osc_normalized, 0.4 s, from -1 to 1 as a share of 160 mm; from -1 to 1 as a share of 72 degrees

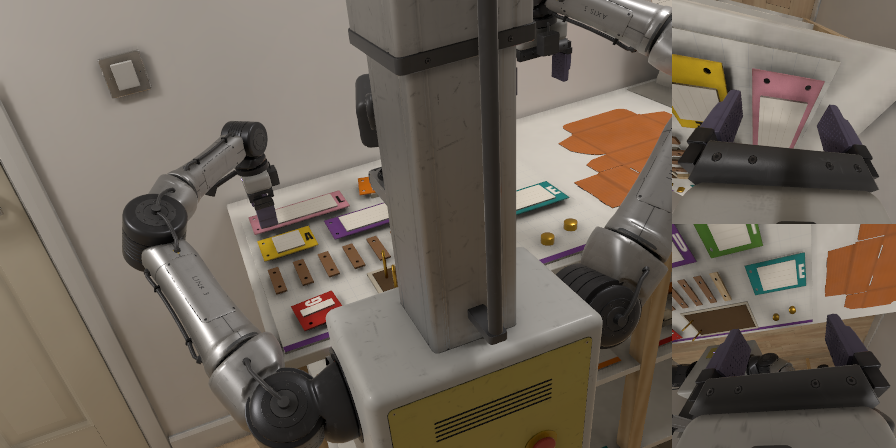R 402 -372 273, 0 0 -100, 0 -100 0, 94. L 625 155 49, 0 0 -100, 100 0 0, 94. Base. Camera -511 232 684, 83 -17 -53, -30 -94 -16

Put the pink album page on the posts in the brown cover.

[0.000, 0.000, 0.000, 0.000, 0.000, 0.000, -1.00, -0.002, -0.038, -0.111, 0.000, 0.000, 0.000, -1.00, 0.000, 0.000, 0.000]
